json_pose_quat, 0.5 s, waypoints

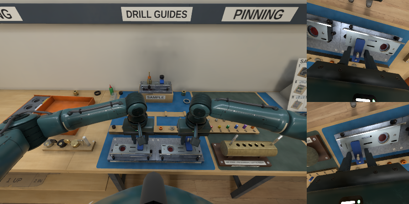R 405 -146 66, 0 0 -100, 1 100 0, 38. L 408 54 67, 0 -1 -100, 1 100 -1, 38. Base. Head 0 41. Camera 113 0 545, 75 0 -66, 0 -100 0
{"right": {"position": [0.405, -0.146, 0.066], "rotation": [0.002, 0.005, 1.000, 0.001], "gripper": 0.038}, "left": {"position": [0.408, 0.054, 0.067], "rotation": [0.000, -0.007, -1.000, 0.004], "gripper": 0.038}, "base": [0.000, 0.000, 0.000], "head": [0.001, 0.722]}

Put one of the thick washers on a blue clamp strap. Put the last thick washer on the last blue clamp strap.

{"right": {"position": [0.426, -0.132, 0.133], "rotation": [0.000, -0.179, 0.984, -0.001], "gripper": 0.034}, "left": {"position": [0.430, 0.054, 0.116], "rotation": [0.000, -0.193, -0.981, 0.004], "gripper": 0.036}, "head": [-0.001, 0.719]}
